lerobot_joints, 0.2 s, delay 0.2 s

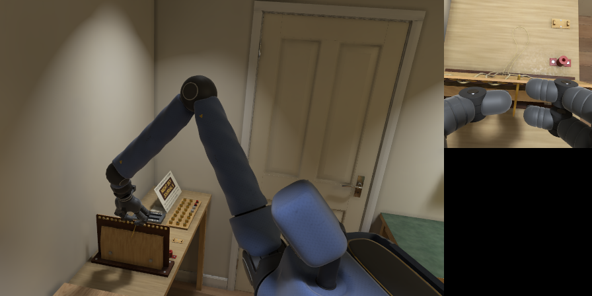R joints -17 147 -32 113 -44 17 -39, 447 -842 252, -18 -41 -89, -91 41 0, 12, tips 0 -18 158, 15 17 160, -15 17 160. Torso joints 646. Base. Camera 442 474 1073, -26 -91 -33, -97 25 7
{"j1.pos": -16.9, "j2.pos": 146.9, "j3.pos": -32.2, "j4.pos": 112.9, "j5.pos": -44.3, "j6.pos": 16.6, "j7.pos": -39.0, "grip.pos": 8, "thumb_x.pos": 0.0, "thumb_y.pos": -18.1, "thumb_z.pos": 158.3, "index_x.pos": 15.2, "index_y.pos": 16.7, "index_z.pos": 160.2, "middle_x.pos": -15.2, "middle_y.pos": 17.0, "middle_z.pos": 160.0, "t1.pos": 645.9, "forward.pos": 0.0, "left.pos": 0.0, "turn_left.pos": 0.0}

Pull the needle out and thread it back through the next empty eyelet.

{"j1.pos": -26.8, "j2.pos": 144.9, "j3.pos": -22.6, "j4.pos": 115.5, "j5.pos": -58.0, "j6.pos": 4.0, "j7.pos": -30.3, "grip.pos": 8, "thumb_x.pos": 0.0, "thumb_y.pos": -17.6, "thumb_z.pos": 158.4, "index_x.pos": 15.2, "index_y.pos": 16.8, "index_z.pos": 160.1, "middle_x.pos": -15.2, "middle_y.pos": 16.6, "middle_z.pos": 160.3, "t1.pos": 645.5, "forward.pos": -0.1, "left.pos": 0.0, "turn_left.pos": 0.0}
